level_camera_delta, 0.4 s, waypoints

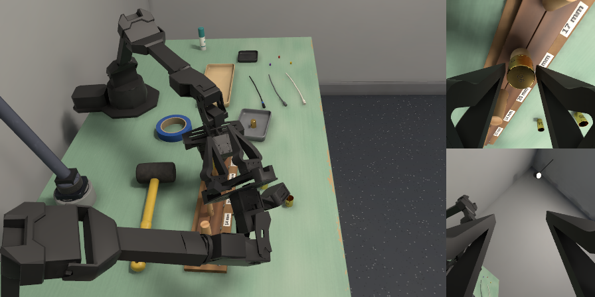R -33 438 537, -23 -59 78, 69 -66 -30, 54. L -68 697 755, 0 100 -1, 95 1 30, 32. Camera 774, -5 65 76, 100 7 0

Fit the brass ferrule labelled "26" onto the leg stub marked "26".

R500500500500500500499 L500500500500500500522
